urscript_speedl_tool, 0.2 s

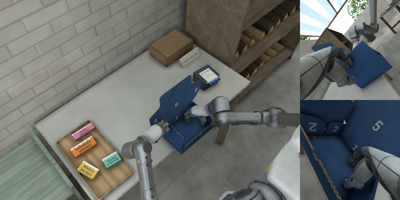R 191 1354 828, -1 100 1, -93 -1 37, 56, tips 13 15 134, 25 86 136, 6 87 135, -12 87 132. L 7 1249 701, 25 84 48, -67 50 -54, 41, tips 14 -23 134, 24 -80 136, 7 -80 135, -11 -81 131. Base. Camera 2173, -4 81 59, 100 4 0

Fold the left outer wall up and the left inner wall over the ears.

speedl(in_tool([0.000, 0.000, 0.000, 0.00, 0.00, 0.00]), a=5) # right
rq_move(155) # right
set_thumb([0.000, 0.008, -0.006]) # right
set_index([0.004, 0.007, -0.006]) # right
set_middle([0.000, 0.000, 0.000]) # right
set_ring([0.000, 0.000, 0.000]) # right
speedl(in_tool([-0.017, -0.060, 0.067, -0.42, -0.04, 0.27]), a=5) # left
rq_move(147) # left
set_thumb([0.000, 0.000, 0.000]) # left
set_index([0.000, 0.000, 0.000]) # left
set_middle([-0.004, -0.009, -0.002]) # left
set_ring([0.000, 0.000, 0.000]) # left
set_base([0.000, 0.000, 0.00])
